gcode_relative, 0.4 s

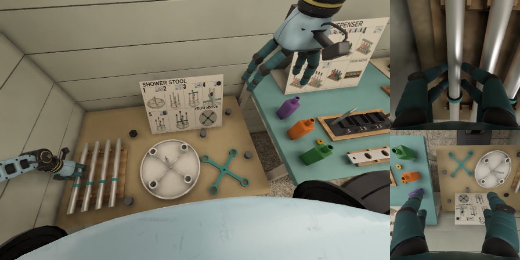R 367 -242 512, 0 0 -100, 0 100 0, 112, tips 19 -66 131, 19 66 131, -19 66 131, -19 -66 131. L 373 524 26, 0 0 -100, 0 -100 0, 20, tips 19 18 131, 19 -19 131, -19 -19 132, -19 18 131. Base. Camera 119 -9 750, 49 -8 -87, -15 -99 0

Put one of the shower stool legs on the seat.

T2 G91 G1 X-0.3 Y-0.3 Z16.6 A0.0 B0.0 C0.0 S4.1
T2 M100 (thumb) 0.0 -4.8 -2.1
T2 M100 (index) 0.0 6.5 -4.3
T2 M100 (middle) 0.0 6.4 -5.3
T2 M100 (ring) 0.0 -7.3 -4.3
